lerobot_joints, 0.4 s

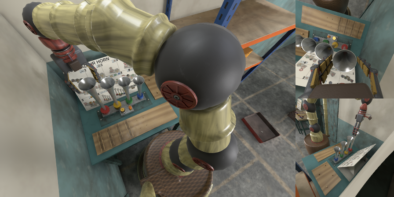R joints -34 -1 20 84 0 77 -167, 465 292 328, 0 0 -100, -35 94 0, 87. Torso joints 108. Camera 37 168 783, 47 -20 -86, -39 -92 0
{"j1.pos": -33.8, "j2.pos": -1.5, "j3.pos": 20.3, "j4.pos": 84.1, "j5.pos": 0.1, "j6.pos": 76.6, "j7.pos": -166.8, "grip.pos": 66, "t1.pos": 107.7}

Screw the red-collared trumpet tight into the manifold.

{"j1.pos": -33.8, "j2.pos": -1.3, "j3.pos": 20.2, "j4.pos": 84.0, "j5.pos": 0.0, "j6.pos": 76.9, "j7.pos": -166.8, "grip.pos": 55, "t1.pos": 107.7}
